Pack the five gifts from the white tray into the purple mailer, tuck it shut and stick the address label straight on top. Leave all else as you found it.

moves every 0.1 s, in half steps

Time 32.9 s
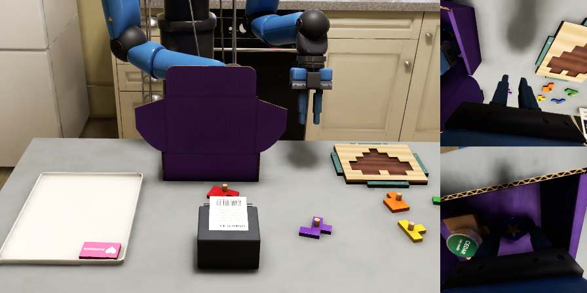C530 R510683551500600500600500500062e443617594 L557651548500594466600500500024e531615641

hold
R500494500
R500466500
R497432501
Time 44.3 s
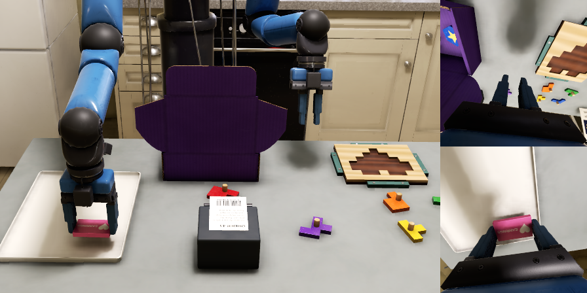C530 R438674475500600500600500496073e435603552 L557651547500594466600500500024e531615641

R479478602
R477480610
R477482614
R479482615
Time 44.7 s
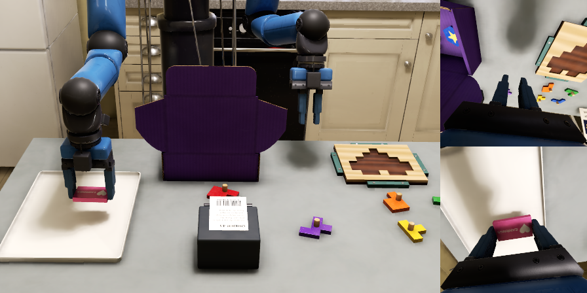C530 R433669499500600499600500496073e433614576 L557651548500594466600500500024e531615641

R485482617502498501500
R491480617
R500480617
R508478617
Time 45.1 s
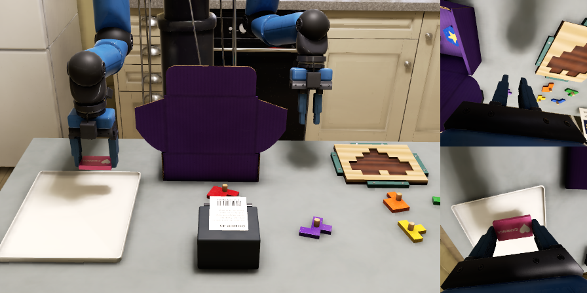C530 R432664524500600500600500497073e432618600 L557651548500594466600500500024e531615641

R522478613
R533478611501498498500
R552480596
R576484578
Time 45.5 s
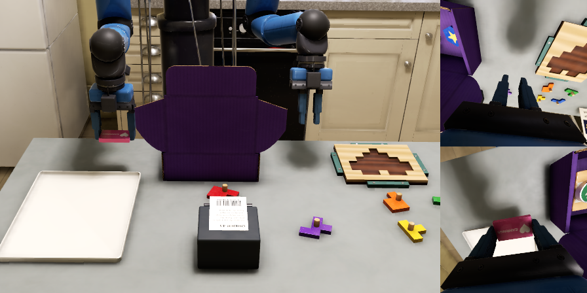C530 R441659546500600499600500498073e430616623 L557651548500594466600500500024e531615641

R597490551502498501500
R610496523
R617500507
R621502500
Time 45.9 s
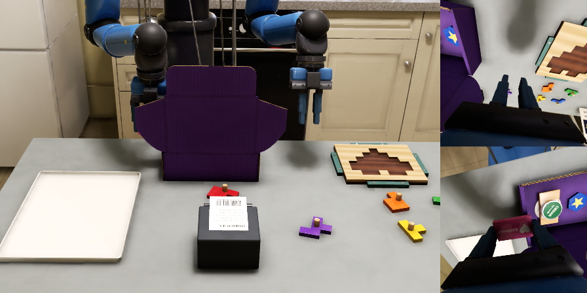C530 R465659551499600500600501499073e422616619 L557651548500594466600500500024e531615641

R622504498
R618506499
R590530500501498498500
R552564499
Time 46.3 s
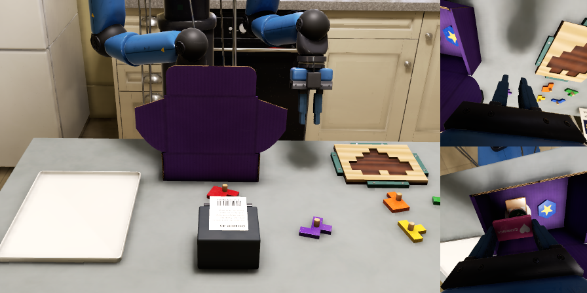C530 R486664551499600500600501500073e428618605 L557651548500594466600500500024e531615641

R521568498
R504548499
R500526500
hold
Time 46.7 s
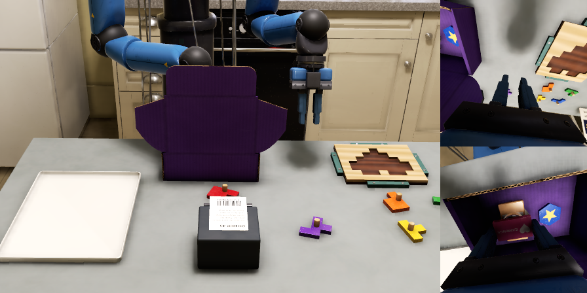C530 R488673551500600500600500500073e429618605 L557651548500594466600500500024e531615641

hold
hold
R500500500500500500514
R500500500
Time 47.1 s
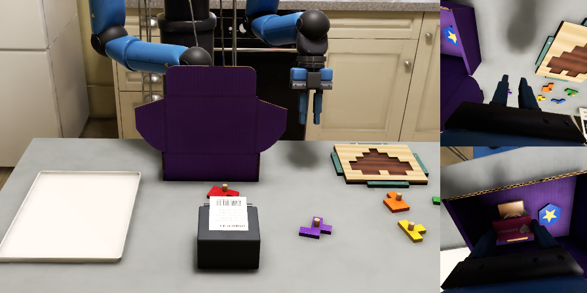C530 R488673551500600500600500500073e429618605 L557651548500594466600500500024e531615641

hold
hold
hold
hold
R500490500 L501498496500504500500
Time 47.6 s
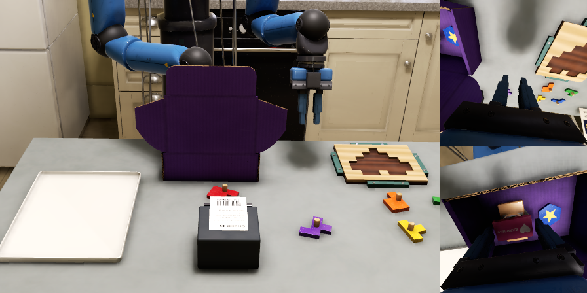C530 R488673551500600500600500500087e429618605 L557651548500594466600500500024e531615641

R500464500 L503494482498516499500
R490442499498496499500 L506490468496528499500
R463438499497484497500 L507488464494532498500
R432448498493472496500 L507488464494532498500
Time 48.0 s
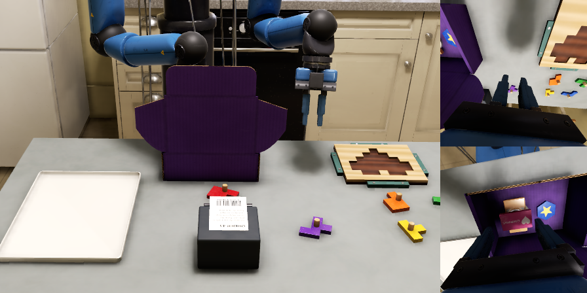C530 R484662551501600499600499505087e427618607 L558649542495593464598499483024e533617635

R406472498489460495500 L505486464494532498500
R392492498487454494500 L505486464494534498500
R386500496485452493500 L507486464494534498500
R390498491485450493500 L509488465496534499500
